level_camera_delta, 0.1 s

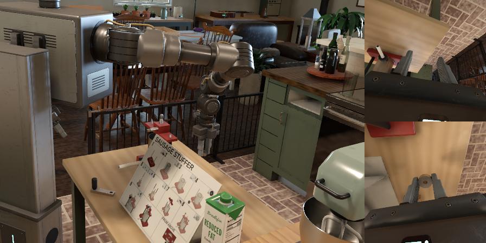R 138 691 1468, 1 100 1, 76 -1 66, 28. L -475 677 1551, 40 87 30, -61 0 80, 56. Base. Camera 852, 2 36 93, 100 -7 0

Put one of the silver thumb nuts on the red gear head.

R460471513499462500472 L500500500
